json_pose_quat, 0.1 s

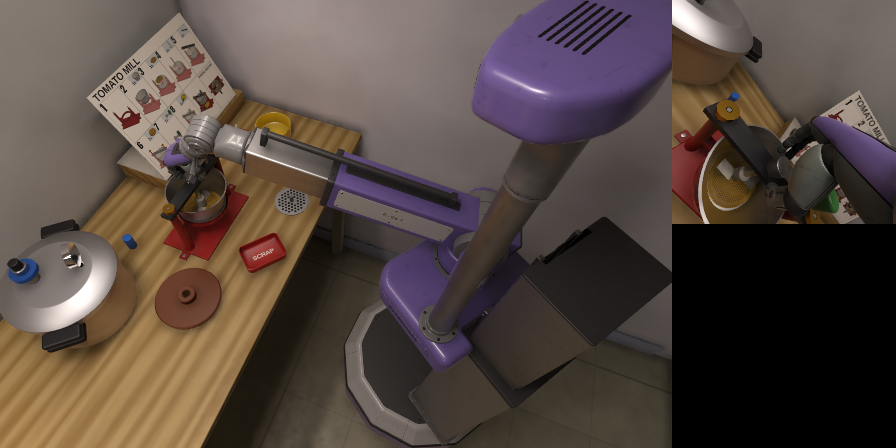R 601 480 212, 12 -18 -98, 75 66 -3, 43, tips 15 19 122, 23 76 123, 6 76 123, -9 32 78, -18 32 70. Base. Camera -187 559 1069, 45 -31 -84, -55 -84 2
{"arm": {"position": [0.601, 0.480, 0.212], "rotation": [0.090, 0.407, 0.907, -0.057], "gripper": 0.043, "thumb": [0.015, 0.019, 0.122], "index": [0.023, 0.076, 0.123], "middle": [0.006, 0.076, 0.123], "ring": [-0.009, 0.032, 0.078], "little": [-0.018, 0.032, 0.070]}, "base": [0.000, 0.000, 0.000]}

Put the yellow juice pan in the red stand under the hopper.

{"arm": {"position": [0.605, 0.477, 0.239], "rotation": [0.086, 0.411, 0.906, -0.053], "ring": [-0.009, 0.031, 0.077]}}
